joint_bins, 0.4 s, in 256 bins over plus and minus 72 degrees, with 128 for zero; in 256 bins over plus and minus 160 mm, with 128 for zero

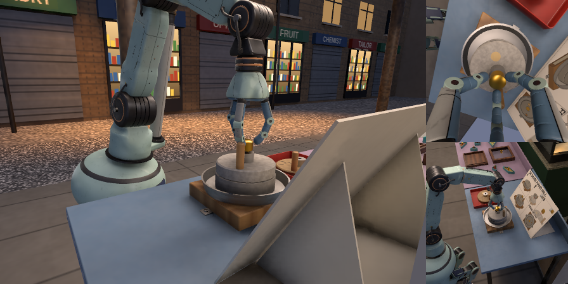R joints 18 6 101 4 63 11, 410 -131 977, 0 0 -100, 86 -51 0, 36, tips 0 -26 147, 22 13 147, -23 13 147. Torso joints 158. Base. Camera 593 -703 1118, -41 88 -24, 90 43 1

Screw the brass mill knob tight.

128 128 128 128 128 37 65 128 128 128 128 128 128 128 128 128 128 128 128 128
